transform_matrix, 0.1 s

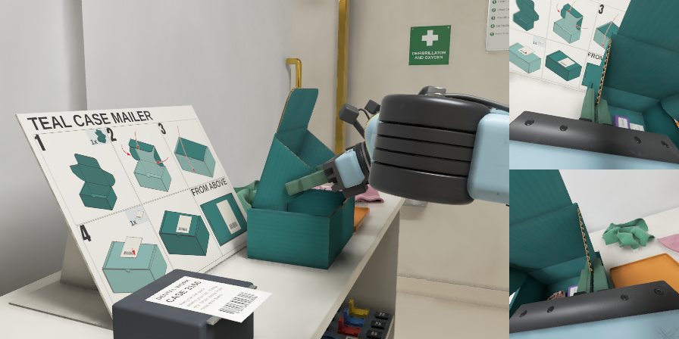R 610 -193 137, 92 -10 -38, -12 -99 -2, 2. L 619 -5 135, 92 -1 -38, -1 -100 1, 2. Base. Camera 399 792 295, 34 -93 -16, -94 -34 0
right matrix: 0.375 -0.116 0.920 0.610 -0.066 -0.993 -0.098 -0.193 0.925 -0.024 -0.380 0.137; gripper: 0.002
left matrix: 0.385 -0.006 0.923 0.619 0.012 -1.000 -0.011 -0.005 0.923 0.015 -0.384 0.135; gripper: 0.002
base: 0.000 0.000 0.000

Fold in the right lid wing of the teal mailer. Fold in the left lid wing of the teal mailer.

right matrix: 0.219 -0.133 0.967 0.604 -0.058 -0.991 -0.123 -0.196 0.974 -0.029 -0.225 0.123; gripper: 0.000
left matrix: 0.232 0.004 0.973 0.613 0.022 -1.000 -0.001 -0.003 0.972 0.021 -0.232 0.119; gripper: 0.000
